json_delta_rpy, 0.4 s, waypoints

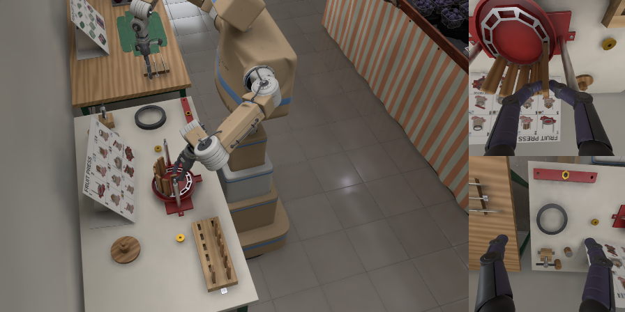R 380 -350 314, 0 0 -100, 0 100 0, 126, tips 0 -74 146, 0 74 147. L 382 230 175, 50 -1 -87, 1 100 0, 4, tips 0 9 146, 0 -12 147. Base. Camera 456 1266 1537, -20 -61 -77, -96 29 1

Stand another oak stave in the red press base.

{"right": {"position": {"x": -0.1, "y": -0.1, "z": 0.0}, "index": {"index_x": 0.0, "index_y": -0.1, "index_z": 0.0}}, "left": {"position": {"x": -0.9, "y": 1.9, "z": -2.3}, "rotation": {"roll": -1.0, "pitch": -0.5, "yaw": 0.5}, "grip": 0.00, "thumb": {"thumb_x": 0.0, "thumb_y": -12.8, "thumb_z": -6.0}, "index": {"index_x": 0.0, "index_y": 19.2, "index_z": -9.4}}, "base": {"forward": 0.2, "left": -0.1, "turn_left": 0.0}}
